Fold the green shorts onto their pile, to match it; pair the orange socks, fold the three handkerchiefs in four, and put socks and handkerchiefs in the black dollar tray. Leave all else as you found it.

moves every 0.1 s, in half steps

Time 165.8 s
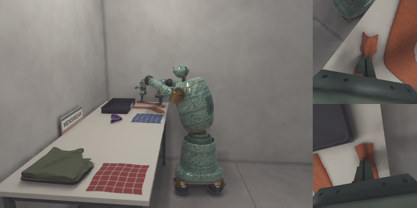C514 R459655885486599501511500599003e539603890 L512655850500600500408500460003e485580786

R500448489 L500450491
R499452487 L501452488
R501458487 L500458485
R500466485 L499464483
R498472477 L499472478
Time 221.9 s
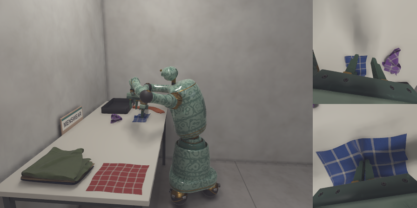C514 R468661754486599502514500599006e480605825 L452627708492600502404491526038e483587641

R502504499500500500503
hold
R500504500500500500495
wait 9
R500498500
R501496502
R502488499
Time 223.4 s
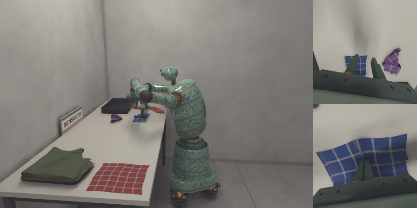C514 R468661754487599502514500599002e480605825 L452627708492600502404491526038e483587641

R502478499
R500470500
R501464502
R500456500
R500450500
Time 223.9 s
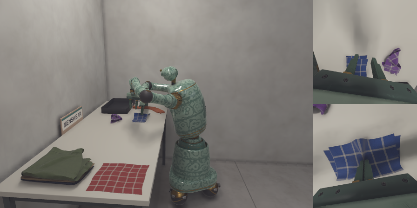C514 R468653754486599502514500599002e480600825 L452627708492600502404491526038e483587641

R498444501
R498440501
R496436502501500502500
R495434504502500504500
R491430513503500503500
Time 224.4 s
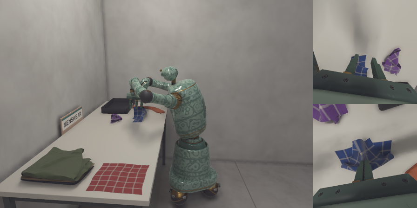C514 R468637754485599503514499599002e482589825 L452627708492600502404491526038e483587641

R486428522504500505500
R482428532504500505500
R479430540504500505500
R479438547504500505500
R478450549504500505500
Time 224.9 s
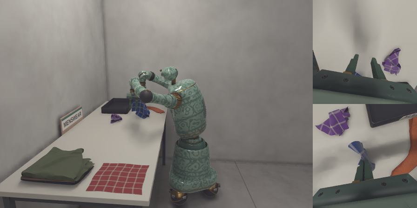C514 R463619763482598506514497599002e488576830 L452627708492600502404491526038e483587641

R478468549503500503500
R478482547503500503500
R476490548504500505500
R477496552504500505500
R478498554504498505500
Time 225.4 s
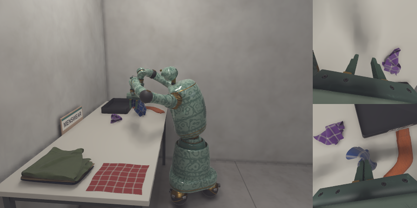C514 R456614776479597509514494599002e492573839 L452627708492600502404491526038e483587641

R477498556503498503500
R476498559505500502500
R475496562506500504500
R474496564
R474498564503500503500
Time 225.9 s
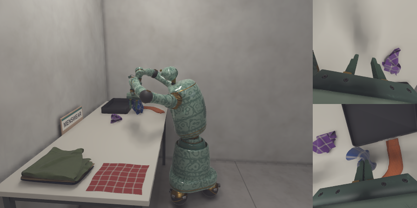C514 R450613792476596512513491599002e497573848 L452627708492600502404491526038e483587641

R473500567504500505500
R474498569
R475496571503498503500
R473496571504498505500
R473498571506500504500
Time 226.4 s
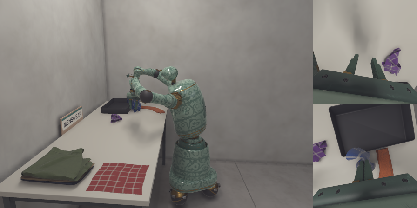C514 R442613810473595515512488599002e502574857 L452627708492600502404491526038e483587641

R475498571506500504500
R475498571
R475498571503500503500
R476498572504500505500
R477498570504500505500
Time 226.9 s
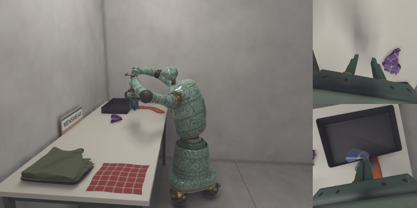C514 R435613829470594518512485598002e507576864 L452627708492600502404491526038e483587641

R479498569504498505500
R479498569
R478498567505500502500
R480500566505500502500
R481504564507498501500
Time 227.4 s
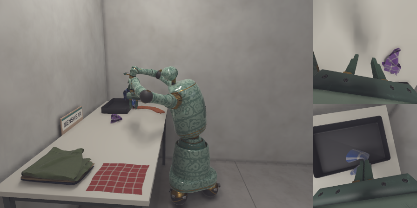C514 R429613847468593520512482598002e509579868 L452627708492600502404491526038e483587641

R483508565
R484514562504500500500
R483516560504500500500
R485516555506498499500
R489514549
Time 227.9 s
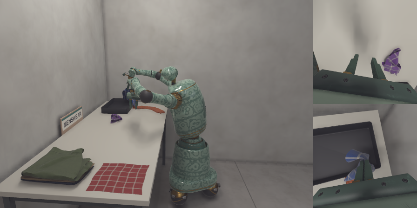C514 R424617863468592524510479597002e509582870 L452627708492600502404491526038e483587641

R492514541504500500500
R491512535
R493508527503500501500
R496506521503500501500
R500502515503500501500
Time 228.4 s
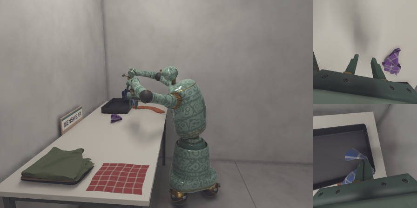C514 R421620872468591526510476597002e509584870 L452627708492600502404491526038e483587641

R500500509
hold
R500500500
hold
hold
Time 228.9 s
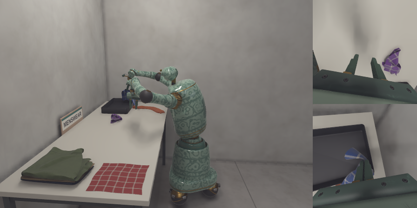C514 R421620873468591526510476596002e509584870 L452627708492600502404491526038e483587641

hold
hold
hold
R504494498
R504488498
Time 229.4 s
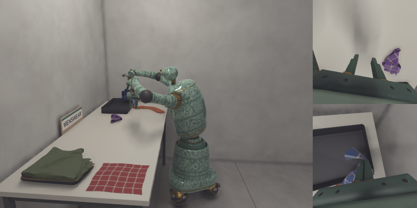C514 R421620873468591526510476596002e509584871 L452627708492600502404491526038e483587641

R508478499
R511468495499500503500
R515458493
R516448491499498503500
R518440487499498503500
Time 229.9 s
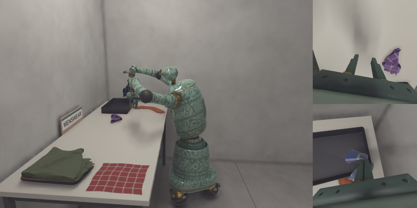C514 R424610871466591525510477597002e512580871 L452627708492600502404491526038e483587641

R522434481499500503500
R525434478497500503500
R525440473497500503500
R527450472500498504500
R528460470500498504500
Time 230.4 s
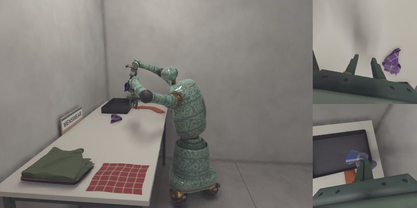C514 R431595865462589524510478597002e516573870 L452627708492600502404491526038e483587641

R527472468496500502500
R527484463495502498500
R529490458494502496500
R531492451493502494500
R532492444493502494500
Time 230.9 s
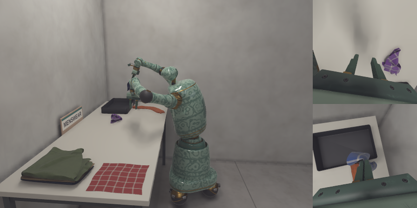C514 R438591854465591520511483598002e519570870 L452627708492600502404491526038e483587641

R531494438495502494500
R531494433494502492500
R532494431492502493500
R532494431493502494500
R531496429493502494500
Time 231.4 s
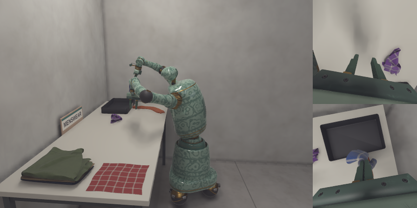C514 R447590836470594516512487598002e518566866 L452627708492600502404491526038e483587641

R529496428492502493500
R529498428492502493500
R528500430493502494500
R527500433495502494500
R528500435495502494500 L501498502499498498500
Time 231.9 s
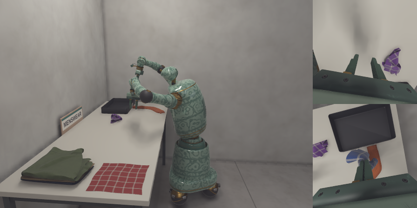C514 R454590818476596512514491599002e515563861 L452627708492600502404491525038e483587641

R526500436495502494500 L502496504498496496500
R526502436494502492500 L502494505498496496500
R525502434494502492500 L501494506500496496500
R525504434495502494500 L501494506500496496500
R523506435493502494500 L501492508498496496500
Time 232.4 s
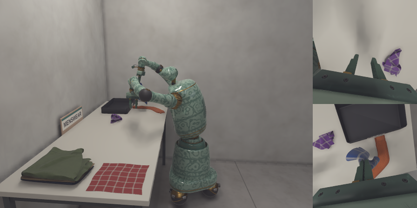C514 R460591800483598508516494599002e509562853 L452626710496600501403496522038e482585644

R523508435493502494500e469508470 L500490511
R523506435495502494500 L501490513499496498500
R522508437495500494500 L501490513500496496500
R521508440495500494500 L501490513
R517508446495502494500 L501490513499498498500
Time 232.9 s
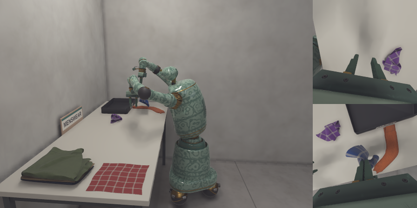C514 R466593784488599504517498599002e502563845 L452624713498600500402498520038e480582647

R516506453496502495500 L500492511499496498500
R511504462497500497500 L501494508
R509504472497500497500 L501494506
R507504481 L502496504499500498500
R506502489 L501496502
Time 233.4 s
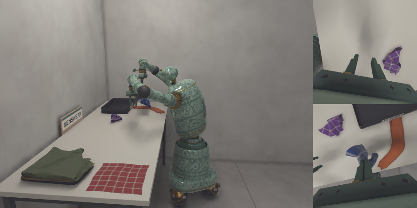C514 R468595776491600502517500598002e499564839 L452623715500600500402500518038e479580649

hold
R501498497
hold
hold
hold
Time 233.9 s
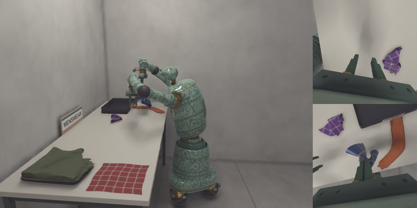C514 R468595776491600502517500599002e498564839 L452622715500600500402500518038e479580650

B499504501
B497511502
B495520504
B493528506
B491535507
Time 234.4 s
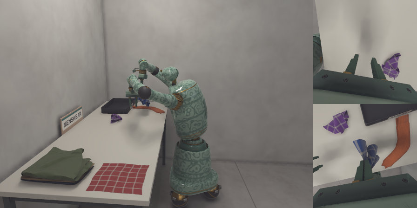C514 R468595765491600502516500599002e498564830 L453622703500600500401500517038e481580641

L502500499 B489541508
B487547509
B486551510
B485554511
B485555511
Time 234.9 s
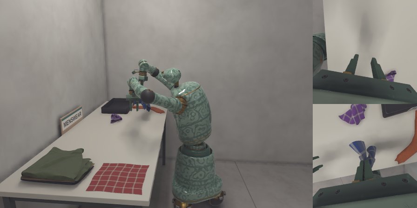C514 R471595733491600501512500599002e498564801 L458623672500600500401500513038e487580611

B485555511
B485554511
B486551510
B488546509
B489541509
